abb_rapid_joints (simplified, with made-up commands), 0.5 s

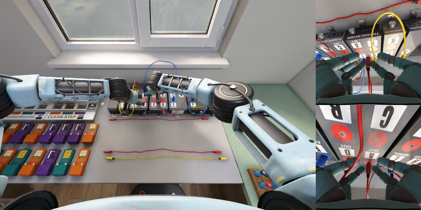R joints 78 -1 -106 50 62 -52 -34, 649 19 79, 51 5 -86, -17 98 -5, 32, tips 19 -24 109, 19 24 109, -19 17 131, -19 -17 131. L joints 94 40 -115 107 55 -56 -18, 543 128 126, 49 -7 -87, 18 98 2, 32, tips 19 24 109, 19 -24 109, -19 -11 132, -19 12 132. Torso joints 724. Base. Head 0 53. Camera 129 1 636, 60 0 -80, 0 -100 0
T_ROB_R: MoveAbsJ [78.2,-1.1,-105.5,50.1,61.8,-52.1,-34.0], v10, fine, tool0;
T_ROB_R: g_MoveTo 32.0;
T_ROB_R: Set_thumb [18.6,-24.1,109.1];
T_ROB_R: Set_index [18.6,24.1,109.1];
T_ROB_R: Set_middle [-18.6,17.2,131.2];
T_ROB_R: Set_ring [-18.6,-17.1,131.2];
T_ROB_L: MoveAbsJ [93.6,39.8,-114.6,106.9,55.0,-55.7,-18.1], v10, fine, tool0;
T_ROB_L: g_MoveTo 31.8;
T_ROB_L: Set_thumb [18.6,23.9,109.2];
T_ROB_L: Set_index [18.6,-24.1,109.0];
T_ROB_L: Set_middle [-18.6,-11.5,131.7];
T_ROB_L: Set_ring [-18.6,11.9,132.5];
Set_torso [724.4];
Set_base [0.0,0.0,0.0];
Set_head [0.0,53.0];

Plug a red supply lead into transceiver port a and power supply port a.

T_ROB_R: MoveAbsJ [79.0,0.7,-103.0,51.0,64.9,-52.1,-36.8], v20, fine, tool0;
T_ROB_R: g_MoveTo 31.7;
T_ROB_R: Set_thumb [18.6,-24.2,109.3];
T_ROB_R: Set_index [18.6,23.8,109.3];
T_ROB_R: Set_middle [-18.6,16.0,131.2];
T_ROB_R: Set_ring [-18.6,-16.2,131.1];
T_ROB_L: g_MoveTo 32.0;
T_ROB_L: Set_thumb [18.6,24.0,109.3];
T_ROB_L: Set_index [18.6,-24.3,109.1];
T_ROB_L: Set_middle [-18.6,1.5,126.0];
T_ROB_L: Set_ring [-19.6,-2.3,126.7];
Set_base [0.1,0.0,0.0];
